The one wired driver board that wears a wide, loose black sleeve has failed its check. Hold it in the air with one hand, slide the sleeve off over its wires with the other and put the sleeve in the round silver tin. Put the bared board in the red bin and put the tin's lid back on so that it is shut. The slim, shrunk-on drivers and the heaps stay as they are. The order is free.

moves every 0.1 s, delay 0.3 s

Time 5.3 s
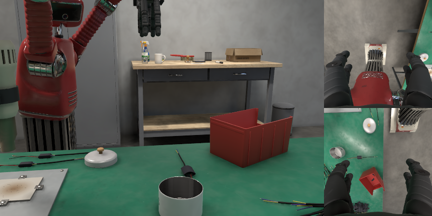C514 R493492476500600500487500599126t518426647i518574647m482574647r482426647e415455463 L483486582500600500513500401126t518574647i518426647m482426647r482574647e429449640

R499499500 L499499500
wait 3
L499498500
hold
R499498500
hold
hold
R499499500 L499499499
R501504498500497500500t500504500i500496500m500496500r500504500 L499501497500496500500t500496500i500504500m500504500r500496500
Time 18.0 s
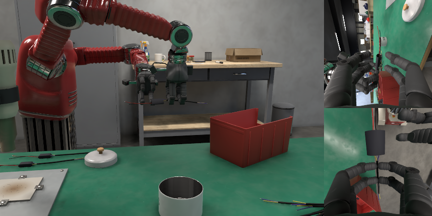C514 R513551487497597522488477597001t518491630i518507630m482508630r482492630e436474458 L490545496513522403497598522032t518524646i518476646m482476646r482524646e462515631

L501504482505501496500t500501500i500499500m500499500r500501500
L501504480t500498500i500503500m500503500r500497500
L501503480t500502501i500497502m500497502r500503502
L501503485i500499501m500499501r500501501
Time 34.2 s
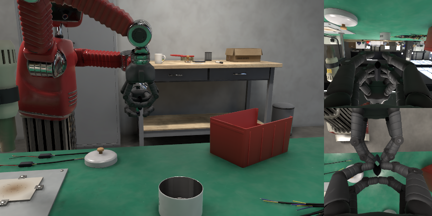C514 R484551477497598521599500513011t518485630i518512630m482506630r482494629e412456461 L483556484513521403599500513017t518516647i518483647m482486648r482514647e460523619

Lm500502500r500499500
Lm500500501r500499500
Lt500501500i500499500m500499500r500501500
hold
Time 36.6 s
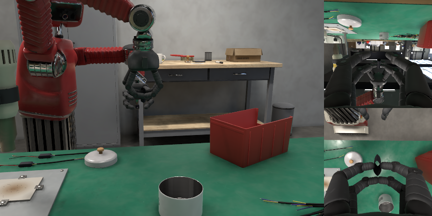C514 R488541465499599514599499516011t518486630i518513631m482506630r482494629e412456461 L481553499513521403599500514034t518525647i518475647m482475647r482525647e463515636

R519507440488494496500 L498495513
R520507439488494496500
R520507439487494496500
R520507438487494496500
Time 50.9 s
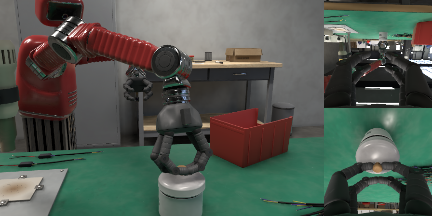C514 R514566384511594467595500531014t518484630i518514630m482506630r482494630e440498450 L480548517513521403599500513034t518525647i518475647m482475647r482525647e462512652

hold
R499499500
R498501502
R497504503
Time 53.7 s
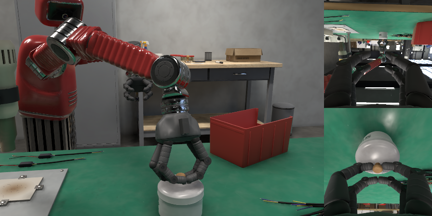C514 R513571385511593466595500530016t518484629i518515629m482507630r482493630e440498449 L480548517513521403599500513034t518525647i518475647m482475647r482525647e462512652

R499479500t500489501i500513501m500516501r500485501
R498472501t500490501i500512501m500517501r500484501
R496465504t500491502i500510502m500515500r500485500
R493461507t500496500i500505501m500509500
R488460511i500501499m500505500r500495500
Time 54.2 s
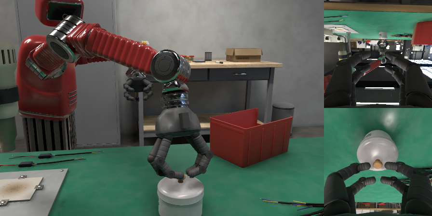C514 R513567385511593466595500530032t518476630i518524630m482515630r482484630e439496449 L480548517513521403599500513034t518525647i518475647m482475647r482525647e462512652

R485461514t500502499
R485468514i500498499
R487473512t500501500
R490481509
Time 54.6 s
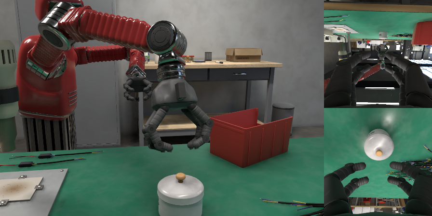C514 R510552388511593466595500530048t518468631i518532632m482530631r482470630e433487449 L480548517513521403599500513034t518525647i518475647m482475647r482525647e462512652

R493486507
R496493504e495499498
hold
hold
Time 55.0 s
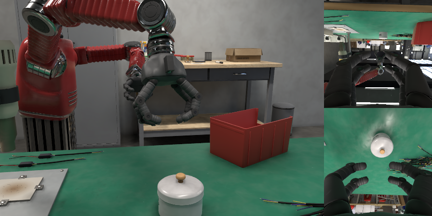C514 R506542393511593466595500530045t518470630i518531631m482530631r482470631e425479449 L480548517513521403599500513034t518525647i518475647m482475647r482525647e462512652

hold
R499498500
hold
hold
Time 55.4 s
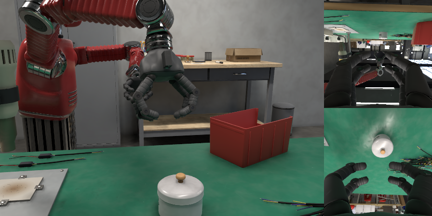C514 R505539394511593466595500530045t518469631i518530631m482530631r482470631e423478448 L480548517513521403599500513034t518525647i518475647m482475647r482525647e462512652

hold
hold
hold
hold
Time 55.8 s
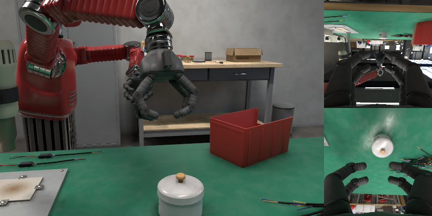C514 R504539394511593466595500530045t518469631i518530631m482530631r482470631e423478448 L480548517513521403599500513034t518525647i518475647m482475647r482525647e462512652

hold
hold
hold
hold
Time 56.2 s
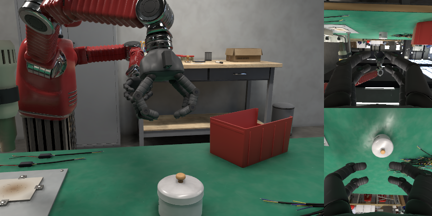C514 R504539394511593466595500530045t518469631i518530631m482530631r482470631e423478448 L480548517513521403599500513034t518525647i518475647m482475647r482525647e462512652

done
